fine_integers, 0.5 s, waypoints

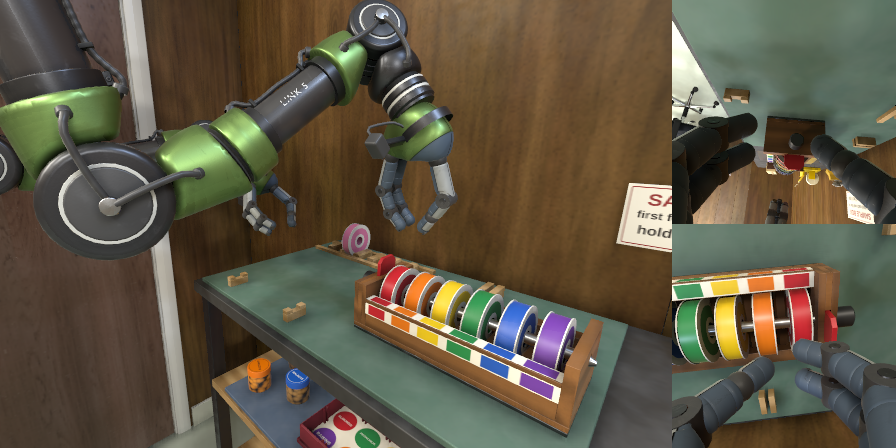R 431 -491 1051, 17 2 -98, 29 95 7, 13, tips 0 -15 145, 12 15 147, -12 15 147. L 517 -193 994, -22 -67 -71, 95 -31 0, 37, tips 0 27 145, 12 -27 147, -12 -27 147. Base. Camera -22 -604 1155, 86 45 -24, 46 -89 1
43140,-49053,105084,4527,29356,698,1292,0,-1542,14541,1151,1468,14653,-1152,1452,14664,51681,-19345,99423,20643,14934,-8594,3742,0,2749,14501,1152,-2676,14686,-1151,-2731,14695,0,0,0

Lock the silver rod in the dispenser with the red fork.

39540,-53835,107375,4452,29073,588,1326,0,-1556,14573,1151,1489,14650,-1152,1477,14661,51670,-19369,99421,20642,14934,-8591,3749,0,2751,14497,1152,-2667,14692,-1151,-2700,14636,-1,-10,-6
